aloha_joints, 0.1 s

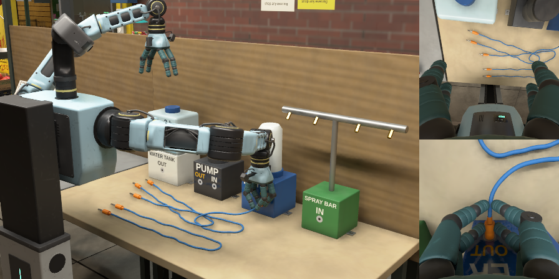R joints 84 72 -96 92 88 -78 -66, 462 -418 56, -1 0 -100, 8 100 0, 1, tips 18 -7 132, 19 10 132, -19 13 130, -19 -12 130. L joints 145 -5 -130 46 -24 106 -51, 463 16 458, 0 0 -100, 0 -100 0, 112, tips 19 66 131, 19 -66 131, -19 -66 131, -19 66 131. Torso joints 720. Base. Camera -928 -1293 735, 76 59 -27, 61 -79 -1
[2.539, -0.089, -2.267, 0.802, -0.414, 1.843, -0.883, 1.00, 0.019, 0.066, 0.131, 0.019, -0.066, 0.131, -0.019, -0.066, 0.131, -0.019, 0.066, 0.131, 1.458, 1.265, -1.683, 1.603, 1.528, -1.365, -1.149, 0.01, 0.018, -0.007, 0.132, 0.019, 0.010, 0.132, -0.019, 0.013, 0.130, -0.019, -0.012, 0.130, 0.720, 0.000, 0.000, 0.000]

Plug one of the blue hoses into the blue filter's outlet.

[2.537, -0.089, -2.268, 0.800, -0.414, 1.844, -0.885, 1.00, 0.019, 0.066, 0.131, 0.019, -0.066, 0.131, -0.019, -0.066, 0.131, -0.019, 0.066, 0.131, 1.457, 1.290, -1.679, 1.641, 1.516, -1.357, -1.131, 0.00, 0.019, 0.032, 0.100, 0.019, -0.039, 0.081, -0.019, -0.033, 0.088, -0.019, 0.033, 0.089, 0.720, 0.000, 0.000, 0.001]
